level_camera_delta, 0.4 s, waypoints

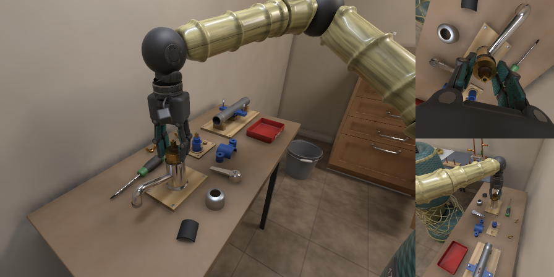R -86 289 425, 0 100 0, -97 0 26, 45. Camera 1199, 0 52 86, 100 0 0

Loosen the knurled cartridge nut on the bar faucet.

R500501500501416500490
